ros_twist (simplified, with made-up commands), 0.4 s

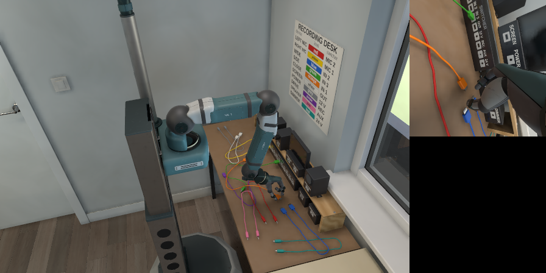R 475 -44 49, 22 -40 -89, 90 43 3, 18, tips 15 24 124, 15 70 125, 7 43 74. Base. Camera 17 -998 1219, 10 79 -60, 98 -20 -9

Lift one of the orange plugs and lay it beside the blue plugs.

twist: {linear: {x: 0.000, y: 0.000, z: 0.000}, angular: {x: 0.00, y: 0.00, z: 0.00}}
gripper: {position: 0.017}
thumb: {thumb_x: 0.000, thumb_y: 0.000, thumb_z: 0.000}
index: {index_x: 0.000, index_y: 0.000, index_z: 0.000}
middle: {middle_x: 0.000, middle_y: 0.000, middle_z: 0.000}
cmd_vel: {linear: {x: -0.057, y: 0.000}, angular: {z: 0.000}}
